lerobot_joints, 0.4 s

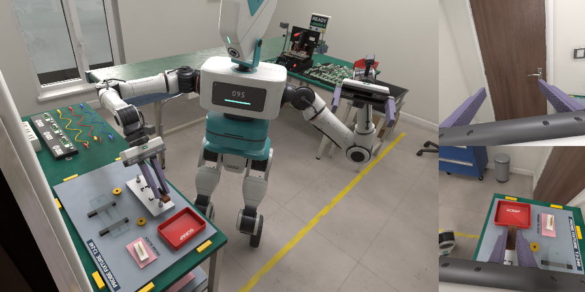R joints 79 59 -73 107 -86 62 -12, 523 -160 104, 32 52 -79, 84 -54 -1, 21. L joints 19 54 60 144 -96 90 21, 371 363 405, 98 -19 -7, -19 -98 2, 128. Torso joints 268. Base. Camera 1069 112 716, -80 -15 -58, -23 97 7
{"right_j1.pos": 78.6, "right_j2.pos": 59.1, "right_j3.pos": -72.7, "right_j4.pos": 107.4, "right_j5.pos": -85.8, "right_j6.pos": 62.0, "right_j7.pos": -11.7, "right_grip.pos": 16, "left_j1.pos": 19.0, "left_j2.pos": 54.0, "left_j3.pos": 59.6, "left_j4.pos": 144.0, "left_j5.pos": -96.5, "left_j6.pos": 90.2, "left_j7.pos": 21.5, "left_grip.pos": 100, "t1.pos": 268.3, "forward.pos": 0.0, "left.pos": 0.0, "turn_left.pos": 0.0}

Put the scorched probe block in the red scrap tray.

{"right_j1.pos": 79.8, "right_j2.pos": 43.1, "right_j3.pos": -74.3, "right_j4.pos": 95.1, "right_j5.pos": -90.7, "right_j6.pos": 61.7, "right_j7.pos": -10.1, "right_grip.pos": 9, "left_j1.pos": 19.0, "left_j2.pos": 54.0, "left_j3.pos": 59.6, "left_j4.pos": 144.0, "left_j5.pos": -96.4, "left_j6.pos": 90.2, "left_j7.pos": 21.5, "left_grip.pos": 100, "t1.pos": 268.4, "forward.pos": 0.0, "left.pos": 0.0, "turn_left.pos": 0.0}
